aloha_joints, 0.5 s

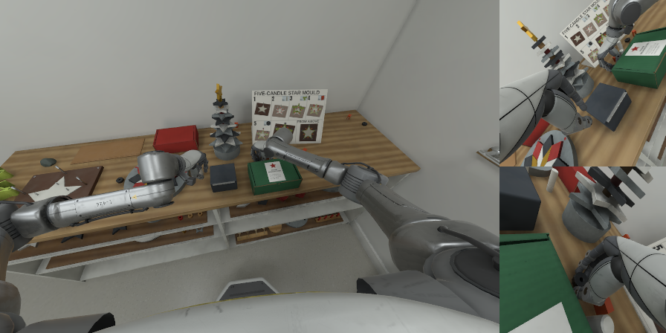R joints 46 31 -55 76 52 -46 5, 737 -122 19, 0 0 -100, 74 67 0, 24, tips 15 29 134, 26 68 136, 7 69 135, -11 61 131. L joints 42 57 -66 133 19 -65 65, 552 130 176, 13 -6 -99, -89 43 -14, 5, tips 16 -36 134, 17 -66 136, 7 -47 81, -11 -43 71. Torso joints 844. Base. Head -6 50. Camera 133 -8 698, 64 -7 -77, -11 -99 0
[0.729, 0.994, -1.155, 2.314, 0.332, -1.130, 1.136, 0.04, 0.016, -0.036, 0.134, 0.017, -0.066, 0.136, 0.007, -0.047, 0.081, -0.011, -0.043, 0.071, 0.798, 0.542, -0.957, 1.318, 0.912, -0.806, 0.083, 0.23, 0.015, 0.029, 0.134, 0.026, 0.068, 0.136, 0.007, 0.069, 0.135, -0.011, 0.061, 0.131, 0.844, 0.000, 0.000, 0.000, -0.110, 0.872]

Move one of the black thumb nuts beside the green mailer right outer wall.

[0.729, 0.995, -1.155, 2.314, 0.332, -1.130, 1.136, 0.04, 0.016, -0.036, 0.134, 0.017, -0.066, 0.136, 0.007, -0.047, 0.081, -0.011, -0.043, 0.071, 0.821, 0.584, -0.934, 1.411, 0.919, -0.879, 0.128, 0.08, 0.016, 0.043, 0.131, 0.024, 0.058, 0.133, 0.006, 0.066, 0.134, -0.011, 0.061, 0.131, 0.844, 0.000, 0.000, 0.000, -0.111, 0.870]
